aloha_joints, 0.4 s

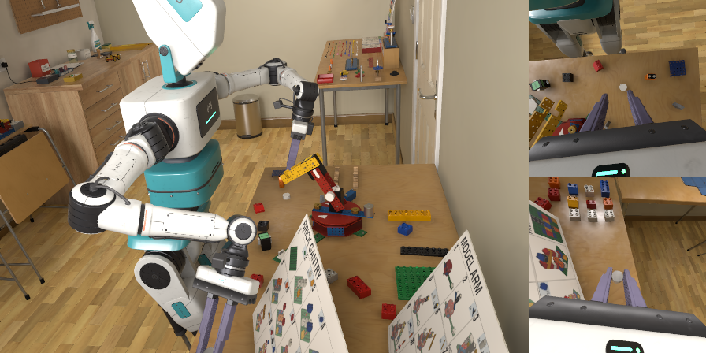R joints 106 92 -126 111 -123 97 129, 268 -607 867, -24 -53 -81, -95 29 9, 26. L joints 89 48 -90 113 -75 93 -109, 342 177 933, -28 -6 -96, -9 100 -4, 45. Torso joints 364. Base. Camera 589 -1322 1607, -20 88 -42, 98 17 -10
[1.554, 0.836, -1.578, 1.980, -1.303, 1.620, -1.909, 0.35, 1.844, 1.605, -2.207, 1.938, -2.143, 1.694, 2.249, 0.20, 0.364, 0.000, 0.000, 0.000]

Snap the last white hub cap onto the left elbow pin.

[1.373, 0.806, -1.655, 1.722, -1.208, 1.599, -2.005, 0.35, 1.921, 1.527, -2.035, 1.943, -1.660, 1.857, 2.294, 0.16, 0.364, 0.000, 0.000, 0.001]
